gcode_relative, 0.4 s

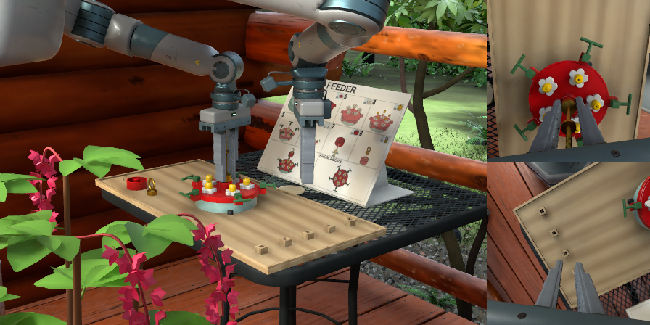R 449 -461 879, 1 0 -100, 85 52 1, 22. L 554 -202 814, 0 0 -100, -98 21 0, 26. Camera -816 -1031 1292, 84 48 -27, 50 -87 0

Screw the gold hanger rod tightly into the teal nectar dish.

T1 G91 G1 X0.0 Y-0.1 Z0.0
T2 G91 G1 X0.0 Y0.0 Z0.0 A-0.1 B0.0 C-42.0 S14.4
